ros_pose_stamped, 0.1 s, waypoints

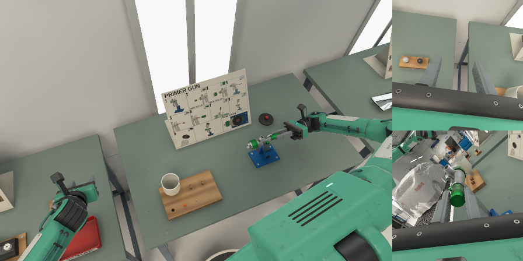R 452 -440 175, 20 98 1, 83 -16 -54, 23. L 616 323 338, 74 -20 -64, -27 -96 0, 53. Base. Camera 114 189 1180, 46 -29 -84, -55 -84 -1
right_pose: {position: {x: 0.4517, y: -0.4398, z: 0.1749}, orientation: {x: -0.648, y: -0.274, z: -0.401, w: 0.587}}
right_gripper: {position: 0.0229}
left_pose: {position: {x: 0.6156, y: 0.3226, z: 0.3378}, orientation: {x: 0.899, y: -0.122, z: 0.418, w: 0.056}}
left_gripper: {position: 0.0531}
base: {forward: 0.0000, left: 0.0000, turn_left: 0.000}

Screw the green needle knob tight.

right_pose: {position: {x: 0.4516, y: -0.4401, z: 0.1742}, orientation: {x: -0.694, y: -0.118, z: -0.252, w: 0.664}}
right_gripper: {position: 0.0000}
left_pose: {position: {x: 0.6161, y: 0.3224, z: 0.3376}, orientation: {x: 0.899, y: -0.122, z: 0.418, w: 0.056}}
base: {forward: 0.0001, left: 0.0003, turn_left: 0.000}
